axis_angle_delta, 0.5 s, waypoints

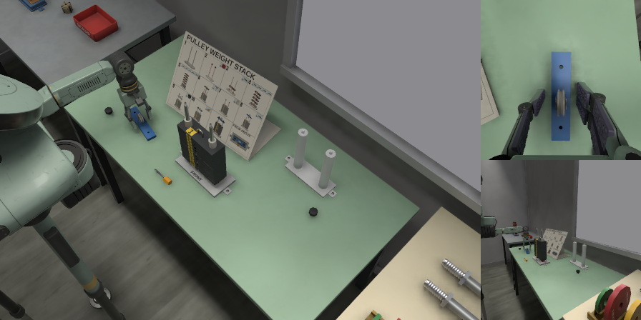R 596 269 35, -4 -21 -98, -98 18 0, 56. Base. Camera 82 -828 1418, 39 42 -82, 72 -69 -1

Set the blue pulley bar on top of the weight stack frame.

position: 0.0 0.0 -1.2; rotation: -0.89 0.22 0.40 0.4; gripper: 1.6
base: 0.0 -0.1 0.0
